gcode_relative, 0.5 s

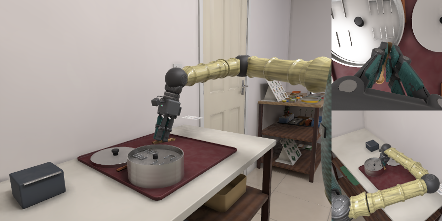R 706 -62 117, 20 23 -95, 77 -64 1, 9. Base. Camera 325 672 361, 43 -89 -17, -90 -43 -4

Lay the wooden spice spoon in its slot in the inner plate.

G91 G1 X-49.2 Y96.1 Z3.2 A-0.1 B0.0 C18.5 S7.6
